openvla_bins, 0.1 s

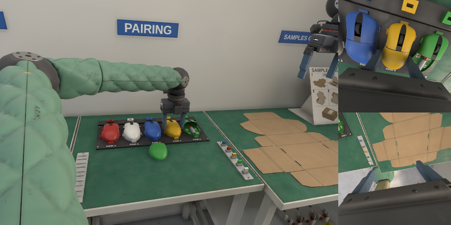R 480 -124 695, -8 89 44, 96 -5 27, 110. L 17 58 906, -8 89 44, 96 -4 26, 65. Base. Camera 494, 8 -89 -45

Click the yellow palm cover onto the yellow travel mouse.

128 128 128 128 128 128 255 128 129 128 128 128 128 125 128 128 128
